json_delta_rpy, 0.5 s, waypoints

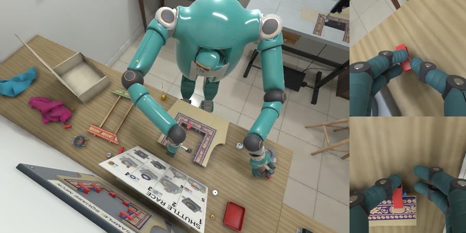R 552 -159 35, -1 -5 -100, 92 -40 1, 16, tips 0 -17 146, 12 16 147, -12 16 146. L 646 288 47, 41 53 -74, 48 -82 -32, 5, tips 0 12 145, 12 -8 145, -12 -14 147. Base. Camera 742 -143 858, -41 -3 -91, -7 100 0

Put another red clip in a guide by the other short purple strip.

{"right": {"position": {"x": -22.1, "y": -24.1, "z": 51.5}, "rotation": {"roll": 3.5, "pitch": -4.0, "yaw": -6.3}, "grip": 0.20, "thumb": {"thumb_x": 0.0, "thumb_y": -4.5, "thumb_z": 0.0}, "index": {"index_x": 0.0, "index_y": 4.5, "index_z": 0.0}, "middle": {"middle_x": 0.0, "middle_y": 4.5, "middle_z": 0.0}}, "left": {"position": {"x": 0.1, "y": 0.0, "z": 0.5}, "grip": 0.00, "thumb": {"thumb_x": 0.0, "thumb_y": -2.3, "thumb_z": -1.1}, "index": {"index_x": 0.0, "index_y": -0.6, "index_z": 0.4}, "middle": {"middle_x": 0.0, "middle_y": 4.5, "middle_z": -1.8}}, "base": {"forward": 0.0, "left": 0.1, "turn_left": 0.0}}
